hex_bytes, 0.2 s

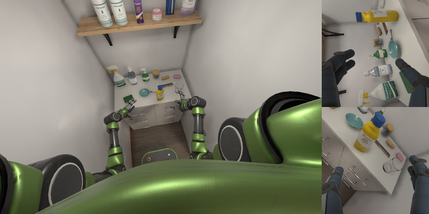R 123 758 452, -36 56 75, 46 -60 66, 126, tips 0 -75 146, 12 74 147, -12 74 147. L -228 788 429, 51 22 83, -24 96 -10, 81, tips 0 50 146, 12 -49 147, -12 -49 147. Camera 962, 0 89 45, 100 0 0

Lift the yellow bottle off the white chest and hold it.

86B8288047FA83264600080080080080080080080080080083E76194681F9C3B4958B800800800800800800800800800
